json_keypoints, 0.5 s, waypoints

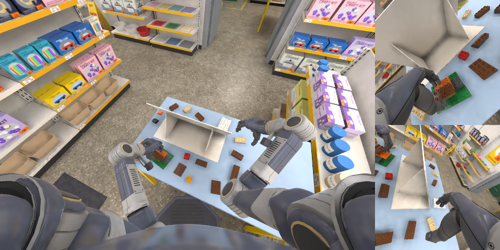R 423 -280 942, -1 1 -100, 83 55 0, 78, tips 15 1 125, 23 93 125, 6 94 125, -10 41 66, -21 39 59. L 381 168 829, 0 0 -100, -83 56 0, 42, tips 15 -17 124, 24 -74 125, 7 -75 124, -10 -42 59, -22 -41 52. Base. Head 0 56. Camera 105 0 1513, 56 0 -83, 0 -100 0
{"right": {"points": [424.2, -280.6, 1062.1, 382.8, -306.7, 942.2, 464.2, -252.9, 942.0], "thumb": [15.3, 1.0, 125.0], "index": [23.1, 93.4, 125.5], "middle": [6.1, 93.8, 125.4], "ring": [-9.7, 40.5, 65.6], "little": [-21.1, 39.0, 59.0]}, "left": {"points": [381.2, 167.7, 948.7, 355.0, 185.2, 828.8, 406.5, 150.2, 828.6], "thumb": [14.8, -17.4, 124.4], "index": [24.0, -74.2, 125.0], "middle": [6.9, -75.1, 124.5], "ring": [-10.2, -42.0, 58.5], "little": [-22.1, -41.1, 52.5]}, "base": [0.0, 0.0, 0.000], "head": [0.001, 0.977]}

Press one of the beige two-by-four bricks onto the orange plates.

{"right": {"points": [461.8, -176.4, 1031.8, 416.3, -195.8, 911.9, 506.9, -156.8, 911.7], "thumb": [15.3, 0.0, 124.9], "index": [24.2, 93.9, 125.5], "middle": [5.9, 94.0, 125.4], "little": [-21.1, 39.1, 59.5]}, "left": {"points": [381.0, 167.7, 967.9, 354.7, 185.2, 848.0, 406.2, 150.1, 847.7], "thumb": [15.3, -17.4, 124.4], "index": [23.9, -75.5, 124.9], "middle": [6.9, -75.1, 125.4], "ring": [-10.2, -41.1, 64.1], "little": [-21.6, -39.6, 57.8]}}
